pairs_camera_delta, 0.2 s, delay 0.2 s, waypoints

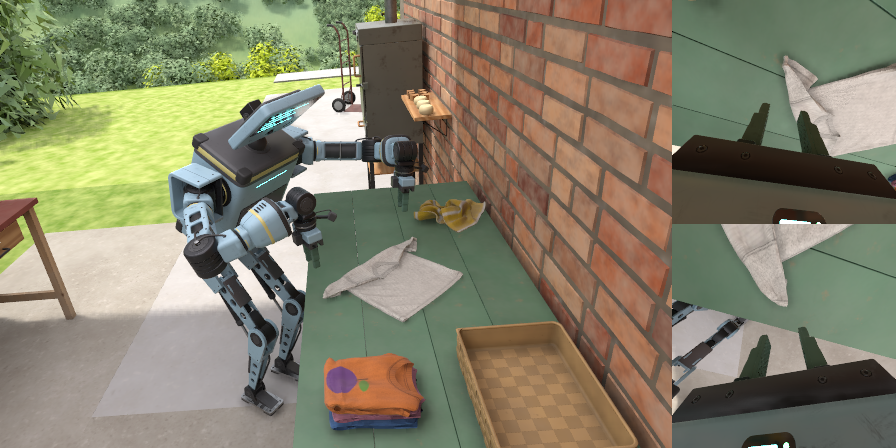R -72 113 1536, 14 86 48, 49 36 -80, 40. L 245 -67 1820, 1 92 39, 17 39 -91, 40. Base. Camera 1717, -9 -89 -45

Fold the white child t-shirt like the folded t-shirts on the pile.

R: position x=+19 y=+2 z=+6 rotation rx=+0.3 ry=+7.5 rz=+4.1 | L: position x=+1 y=+13 z=-9 rotation rx=+0.8 ry=+2.6 rz=+0.2 | base forward=+0 left=+0 turn_left=+0.0
